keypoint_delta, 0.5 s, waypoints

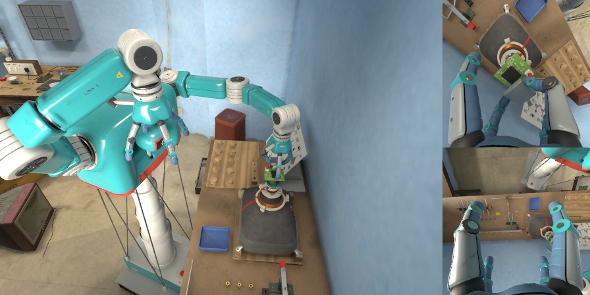R -150 388 492, 0 100 0, 80 0 60, 126, tips 0 -73 123, 72 0 123, 0 72 123, -72 0 123. L 197 679 742, -1 100 8, -100 -2 8, 35, tips 0 24 122, 75 0 122, 0 -24 122, -84 0 118. Base. Camera 1806, -1 63 77, 100 1 0

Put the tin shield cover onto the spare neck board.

R499500500501500500501500501 L504534486516501498487500501t500492497i500500500m500511496r499500500 B500500500
